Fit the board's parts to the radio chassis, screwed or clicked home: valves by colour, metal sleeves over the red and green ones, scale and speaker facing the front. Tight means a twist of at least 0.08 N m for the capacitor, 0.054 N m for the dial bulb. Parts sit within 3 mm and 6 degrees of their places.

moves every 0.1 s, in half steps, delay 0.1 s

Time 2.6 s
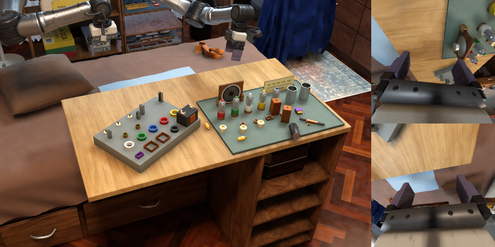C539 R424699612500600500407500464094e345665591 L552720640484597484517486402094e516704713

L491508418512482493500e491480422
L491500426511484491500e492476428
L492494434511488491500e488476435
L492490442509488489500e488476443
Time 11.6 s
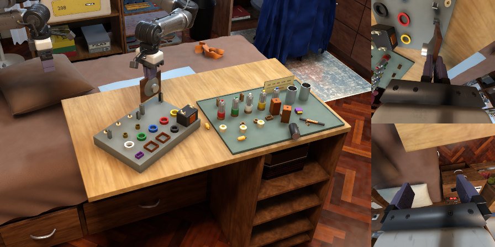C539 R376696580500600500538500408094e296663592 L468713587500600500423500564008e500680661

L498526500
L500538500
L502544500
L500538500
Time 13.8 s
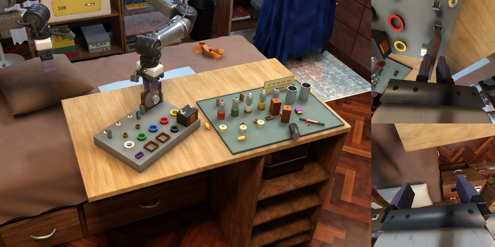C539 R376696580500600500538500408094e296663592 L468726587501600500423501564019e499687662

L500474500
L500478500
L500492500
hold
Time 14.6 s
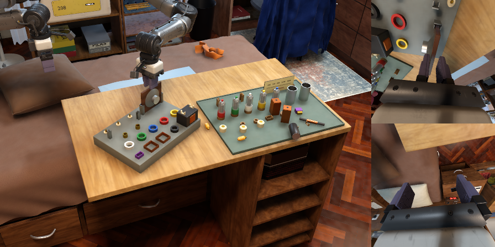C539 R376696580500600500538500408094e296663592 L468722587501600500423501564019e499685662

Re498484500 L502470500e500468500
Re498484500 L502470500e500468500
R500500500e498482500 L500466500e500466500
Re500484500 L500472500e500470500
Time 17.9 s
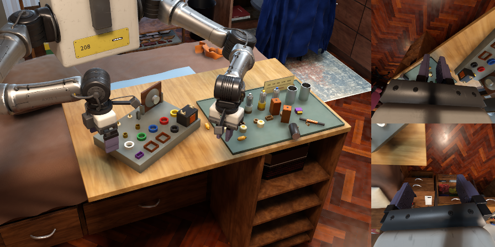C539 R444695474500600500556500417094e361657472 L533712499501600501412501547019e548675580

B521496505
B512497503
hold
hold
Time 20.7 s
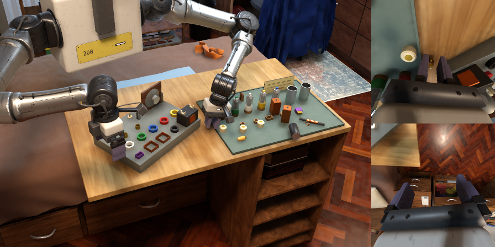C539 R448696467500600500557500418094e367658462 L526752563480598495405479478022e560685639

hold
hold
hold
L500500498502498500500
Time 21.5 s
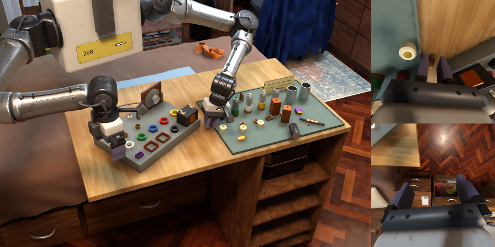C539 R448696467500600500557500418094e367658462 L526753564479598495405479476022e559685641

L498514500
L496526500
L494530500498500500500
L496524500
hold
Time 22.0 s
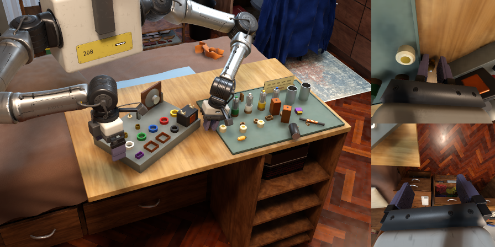C539 R448696467500600500557500418094e367658462 L525757564479598495405478476022e559686641

L500504500
L498500498500500500479
hold
hold
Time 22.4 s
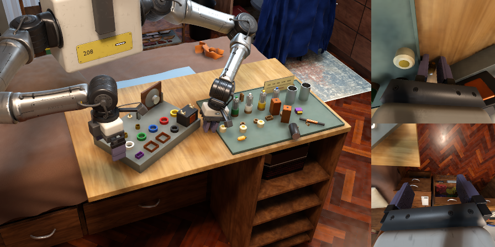C539 R448696467500600500557500418094e367658462 L525758565479598495405479476022e559687641

L500500500
hold
hold
hold
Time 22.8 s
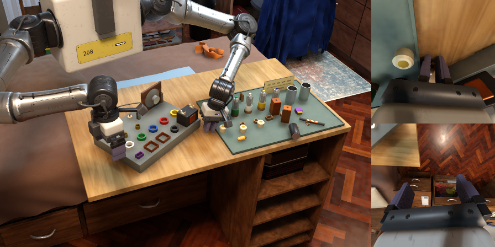C539 R448696467500600500557500418094e367658462 L525758564479598495405478476014e559687640

hold
L500480500
L500456502504498500500
L502438502516492501500
R502500504500500500460 L500430504526486502500
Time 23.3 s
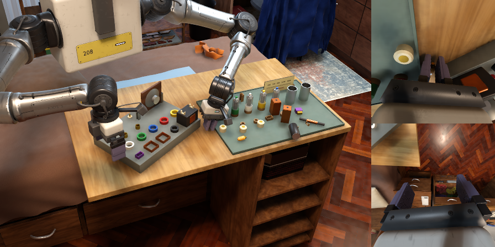C539 R448696467500600500557500418094e367658462 L525754565479598495405479476014e559686641

R507500520498500498460 L494426500532484504500
R515500541496498494460 L488426499534484506500
R524502567494496492500 L478432493535484508500e511496449
R531502586491496491460 L469434488533484510500
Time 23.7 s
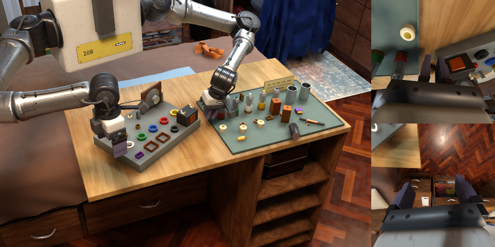C539 R450696471502600498557497418084e368658462 L524740565476596513409483462014e561684635

R536502598489496489460 L467446484533484510500
R536502600489496487463 L465458484533482512500
R534502600491496487500 L459466481533482514500
R536502600491496489500 L452468477531484514500
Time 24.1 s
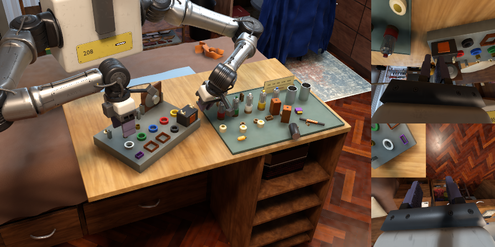C539 R457696490510599491559487420048e377659462 L517728562467589532416488448014e562684624

R536502600491496489500 L444470471531484514500
R536502600489496487500 L440472468529482516500
R534502600489496487500 L436472466529482516500
R536502600491496489500e604494532 L436472466529484518500
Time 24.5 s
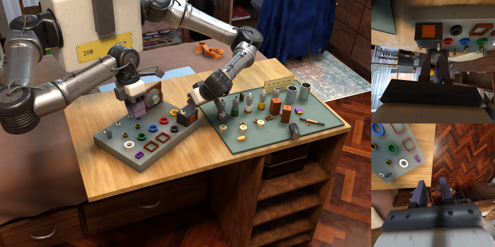C539 R464696511519597484559476423029e394660464 L506722557454576545424492436014e560689611

R536502600491496489500 L438472466527484520500
R536502598491496487500 L440474466525482520500
R534506598491496487500e603480552 L440478468525482520500
R532512590491496489500e598466558 L440482468523484519500
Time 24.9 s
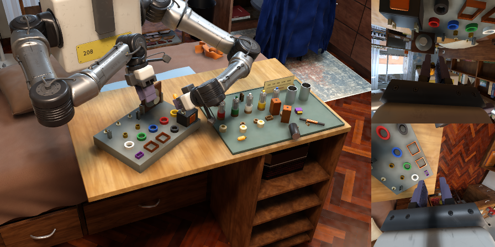C539 R472697531528594478558465427029e416659472 L493716550439559553433497426014e556693599

R524514569493496490500 L450488471517488515500
R517514545496496494500 L463492478511492511500
R507508524 L481498489506496508500
hold
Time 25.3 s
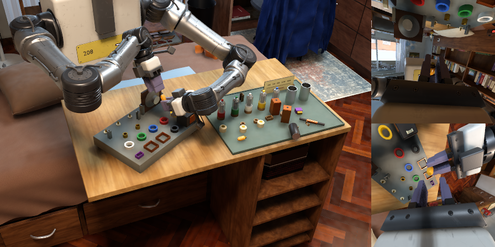C539 R477699546535590474558458430029e432655481 L483713544429545554440500420014e552698592

R500500500
hold
R502504498 L500500500
R508520496
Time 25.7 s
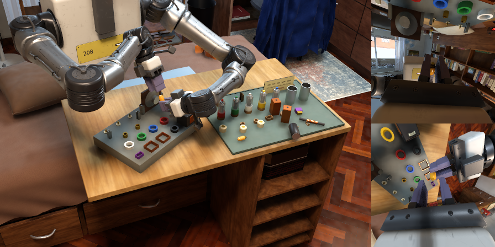C539 R478700547535590474558458430029e433656482 L482713544428543554440500420014e551698592

R514536493
R514538493
R512532493
R508518494
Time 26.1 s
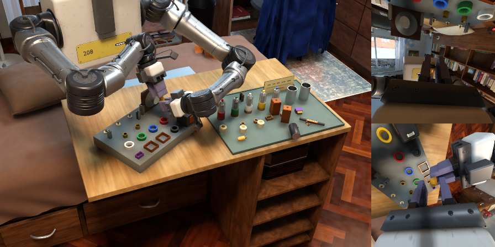C539 R480705546535590474558458430029e433659482 L482713544428543554440500420014e551698592

hold
R500500500
R500500502500500500471
hold
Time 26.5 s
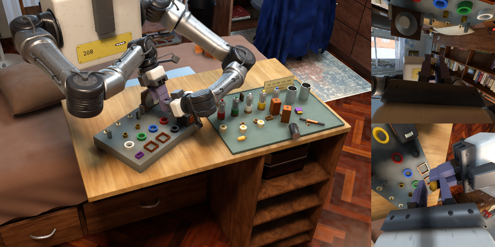C539 R481708545535590474558458430029e432661482 L482713544428543554440500420014e551698592

R500500500
hold
hold
hold
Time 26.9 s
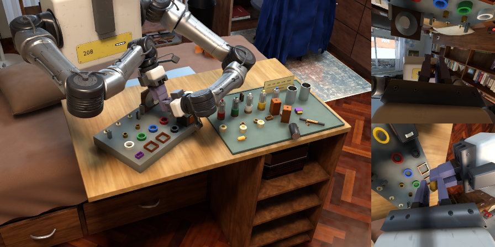C539 R481708545535590474558458430016e433661482 L482713544428543554440500420014e551698592

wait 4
L500498500500500500514
hold
hold
L502500498
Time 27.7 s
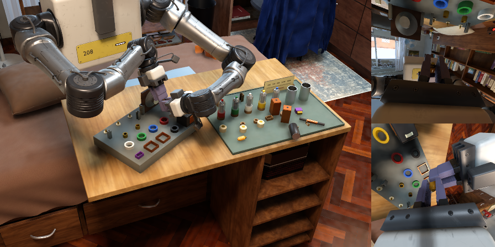C539 R481708545535590474558458430014e433660482 L482713544428543554440500420016e551698592

hold
hold
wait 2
L515490489
L535482480500498498500
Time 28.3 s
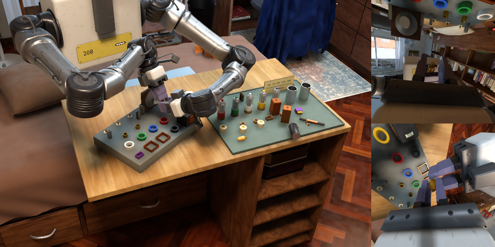C539 R481708545535590474558458430014e433661482 L482713544428543554440500420028e551698592

L557484482496496494500
R500502500502500502500 L572496498491496491516
R492512504504496504500 L585510517489494483500
R483526509507490510500 L596522532487492477500
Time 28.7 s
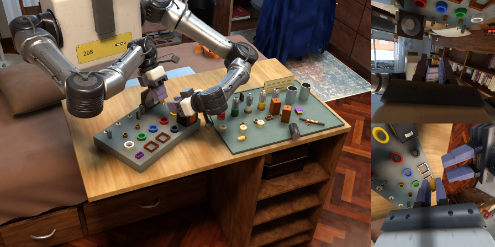C539 R481708545534590474558458430014e432661482 L492710541429548551442500419028e554694593

R471544512509482515500 L601526538484490475500
R463558516511478519500 L603526540484490475500
R459566517513476521500 L603526538484490475500
R457566517513476523500 L603528538484490475500
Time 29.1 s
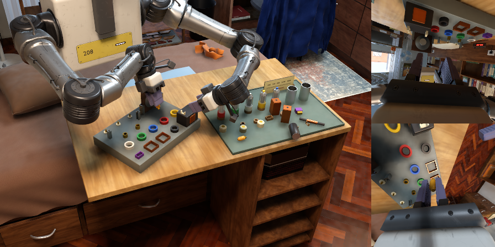C539 R475716547528595483569468435014e429666480 L513715547435564541447500415044e560688608

R457560515512474525500 L603526538486490475500
R457556515510474525500 L603526538486490473500
R455552517507476524500 L603524538486490473500e506464568
R451548517505478522500 L603526540486490473500e504464562
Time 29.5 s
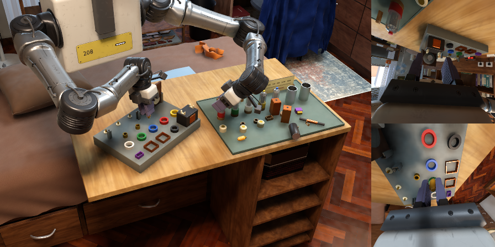C539 R467729551513599495584486447014e426673479 L534721555445578529454500411044e563682623

R457534515505484518500 L605526540488490473500
R467522510503488514500 L605526538488490473500
R482508505 L605524538488490473500
R494502502 L605522538488490473500
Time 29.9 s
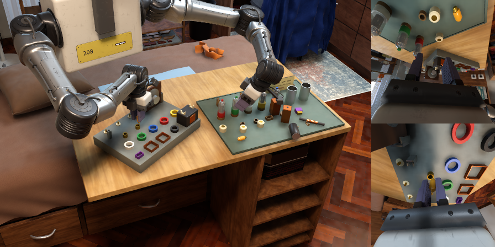C539 R458736554501600500591499458014e425678480 L556726563459590518460500408044e563675635

L605522540490490471500
L605524540490490471500
L605524538490490471500
L600522536492490472500
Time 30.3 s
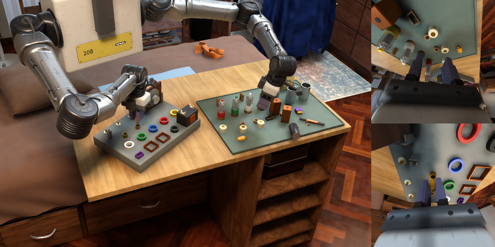C539 R457737554500600500591500459014e425678480 L577731571477597508467500406044e562671643

L592522532492490474500
L580522527493492476500
L561522520495494482500
L543518513497496488500
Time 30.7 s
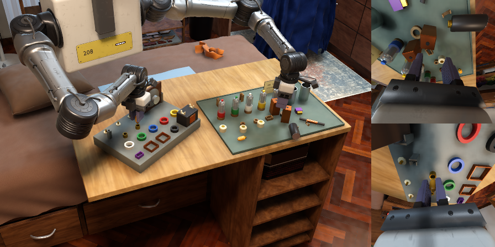C539 R457737554500600500591500458014e425678480 L597735578494600501473500404044e562670647

L524512506498496492500
hold
hold
hold
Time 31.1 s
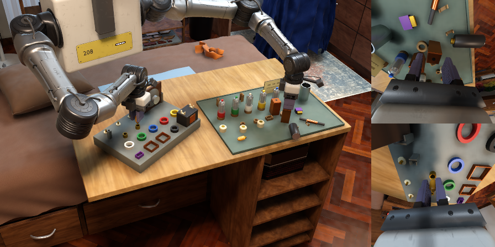C539 R457737554500600500591500458014e425678480 L603738580501600500476500403044e561671647

hold
R500506500
R498512500
R498512500
R500510500
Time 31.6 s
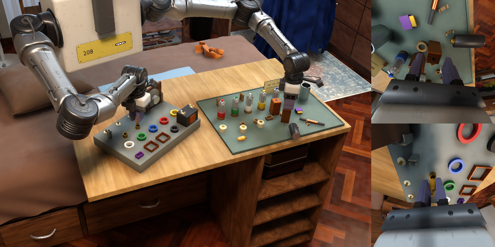C539 R457738554500600500591500458014e425679480 L603738580501600500476500403044e561671647

R500510500
R500510500
hold
hold
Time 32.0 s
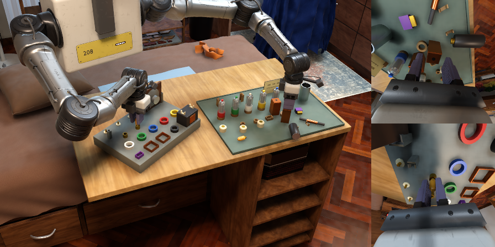C539 R457740554500600500591500458014e424680480 L603738580501600500476500403044e561671647

hold
R500502500500528500500
R500502500500558500500
R500502500502584500500
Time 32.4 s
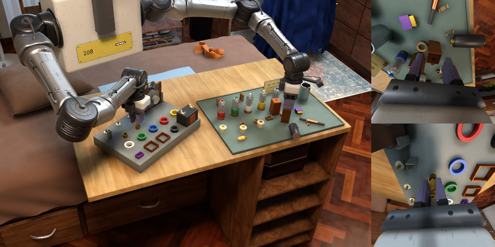C539 R457740554500600500585500447014e424681480 L603738580501600500476500403044e561671647

R500502500502598500500e478542505
R500502500500606500500
R500502500500608500500
R500502500500608500500
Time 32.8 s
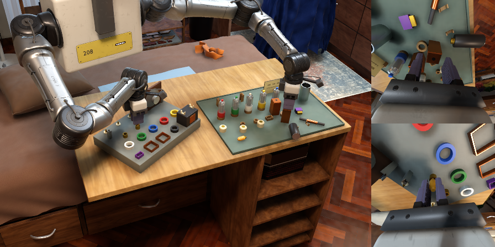C539 R457740554500600500533500405014e420689481 L603738580501600500476500403044e561671647

R500502500500608500500
R500502500500608498500
R500502500500608498500
R500502500500608500500e487526511
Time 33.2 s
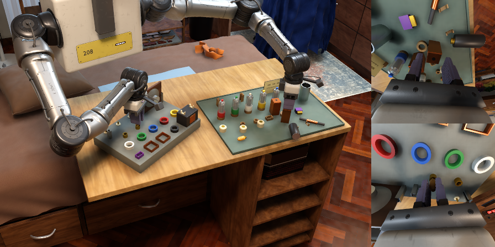C539 R457740554500600500458500409014e415700484 L603738580501600500476500403044e561671647

R500502500500606500500e500498500
R500502500500606498500e500500500
R500502500500608498500
R500502500500608500500e477546521
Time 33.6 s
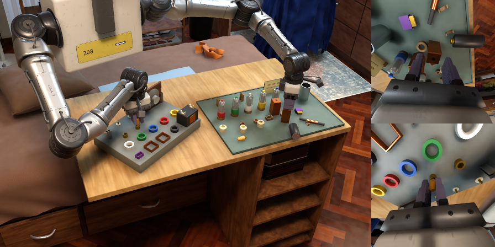C539 R457740554500600500407500463014e413703486 L603738580501600500476500403044e561671647

R500502500500604500500
R500502500500586500500
R500502500500564500510
R500502500500536500500
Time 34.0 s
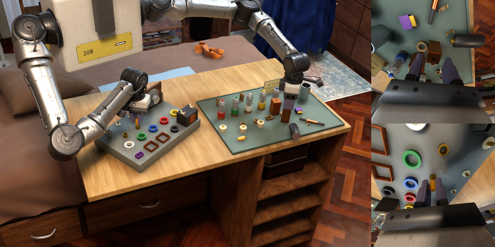C539 R457740554500600500404500528014e408713491 L603738580501600500476500403044e561671647

hold
hold
R500502500
hold
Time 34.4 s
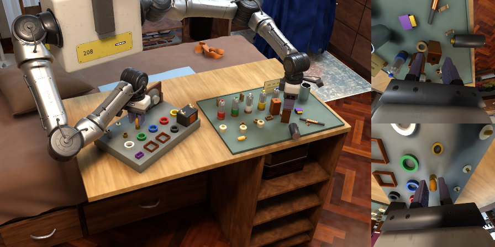C539 R457741554500600500408500538024e407715493 L603738580501600500476500403044e561671647

R500500500500494500500
R500500500500472500500e509480487
R500500500500444500500
R502498498500416500500
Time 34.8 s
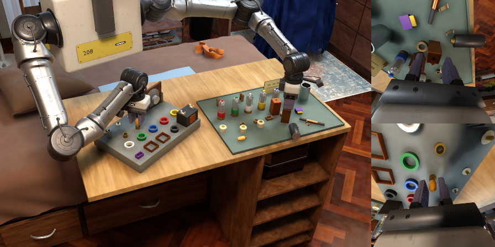C539 R457741554500600500403500526024e408714492 L603738580501600500476500403044e561671647

R500500500500400500500
R500500500500392500500e528444470
R500500500500392500500
R502498500500390500500
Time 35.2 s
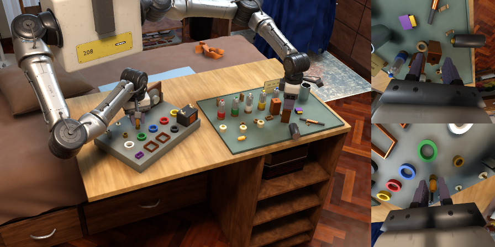C539 R457741554500600500410500457024e412704486 L603738580501600500476500403044e561671647

R500498500500390500500
R500500500500392500500e525444482
R500500500500392502500
R500500500500392502500
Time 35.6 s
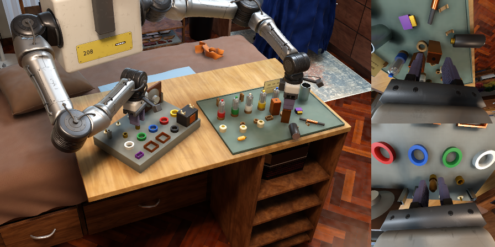C539 R457741554501600500466500406024e418693482 L603738580501600500476500403044e561671647

R500500500502390502500
R500500500502392500500
R500498500500390500500e526446496
R500498500500390500500
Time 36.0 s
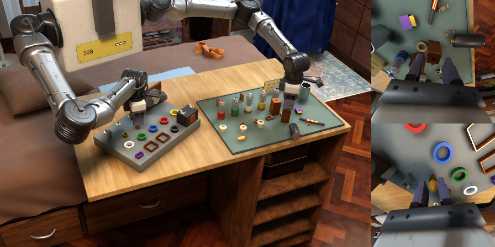C539 R457741554500600501541500409024e423683480 L603738580501600500476500403044e561671647

R500500500500390500500
R500500500500392500500
R500500500500392500500
R500500500500392500500
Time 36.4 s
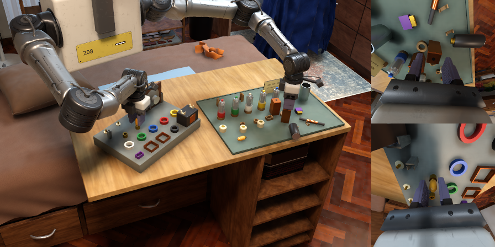C539 R457741554500600500593500464024e428673481 L603738580501600500476500403044e561671647

R500500500500390500500e527444508
R500498500500390500500
R500498500500390500500
R500500500500390500500
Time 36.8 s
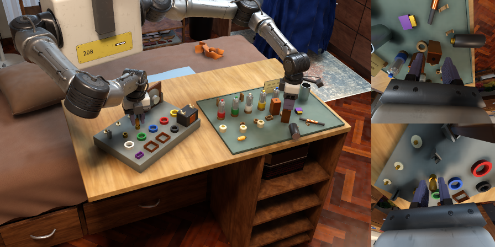C539 R457741554500600500592500540024e433662483 L603738580501600500476500403044e561671647

R500500500500390500500
R500500500500392500500
R500500500500392500500
R500500500500390500500
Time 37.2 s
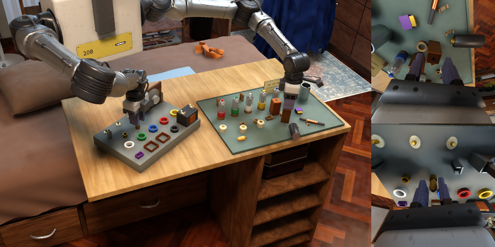C539 R457741554500600500538500593024e438653486 L603738580501600500476500403044e561671647

R500500500500390500500e513476515
R500500500500392500500e506486508
R500500500500396500500e496506494
R500498500500412500500e496508496
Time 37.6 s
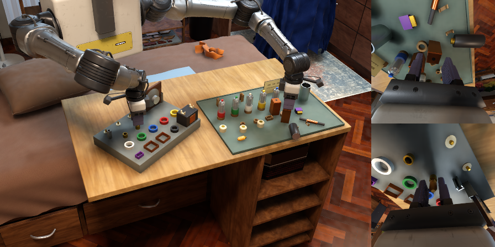C539 R457741554500600500462500593024e441647489 L603738580501600500476500403044e561671647

R500500500500434502500
R500500500498466500500
R502500500500488500500
hold
